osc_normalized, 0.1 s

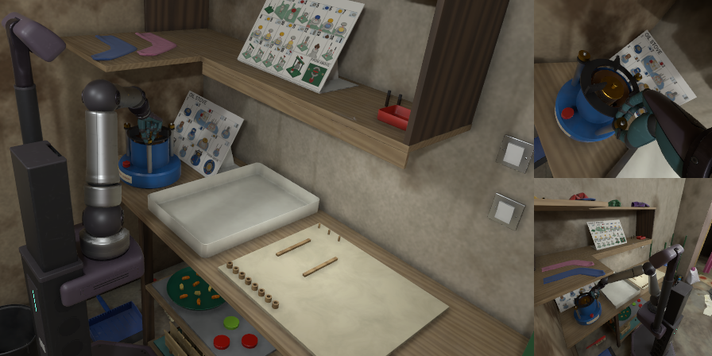R 432 410 218, 0 0 -100, 85 53 0, 17, tips 12 30 124, 24 60 125, 4 64 126, -10 43 56, -22 42 51. Base. Camera -425 -1172 1008, 61 64 -46, 75 -66 9

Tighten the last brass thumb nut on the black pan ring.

[0.000, 0.000, 0.000, 0.000, 0.000, 0.000, 0.53, -0.002, -0.011, 0.002, 0.002, 0.015, 0.002, 0.000, 0.016, 0.002, 0.000, 0.000, 0.000, 0.000, 0.000, 0.000, 0.000, 0.000, 0.000]
